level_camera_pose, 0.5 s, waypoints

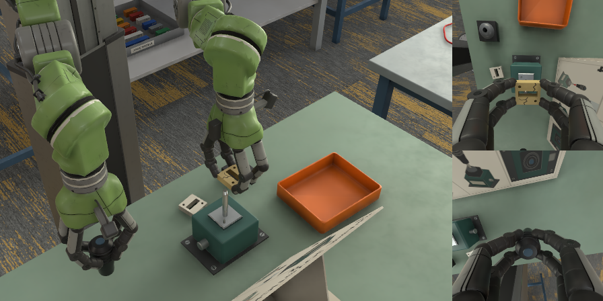R -187 667 537, 0 100 0, -85 0 -52, 12, tips 19 -14 145, 18 15 145, -18 14 145, -18 -13 145. L 16 659 698, 0 100 -1, 65 -1 -76, 36, tips 18 26 146, 18 -26 146, -18 -25 146, -18 27 146. Base. Camera 827, 0 65 76, 100 0 0
R453667384500600500415500448012t500500500i500500500m500500500r500500500 L504665425500600499565499424036t500500500i500500500m500500500r500500500 B500500500

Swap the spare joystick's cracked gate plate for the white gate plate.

R453667384500600500415500448000t498520490i505470483m505472485r505528485 L548676448500600500559500419021t500478492i500532487m500532487r500469487
